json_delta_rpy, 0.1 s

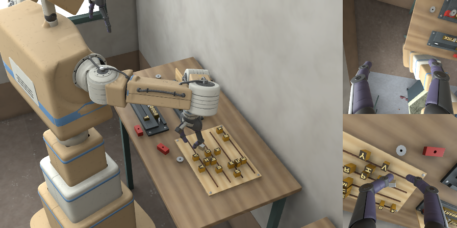R 324 -339 56, 0 1 -100, -17 99 1, 28, tips 0 -22 146, 0 22 146. L 347 299 276, 0 0 -100, 0 -100 0, 126, tips 0 75 146, 0 -74 147. Base. Camera -433 -1168 1239, 46 57 -68, 78 -63 0

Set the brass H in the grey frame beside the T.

{"right": {"position": {"x": 2.5, "y": -19.5, "z": -1.2}, "rotation": {"roll": 0.2, "pitch": 0.2, "yaw": -5.8}}}
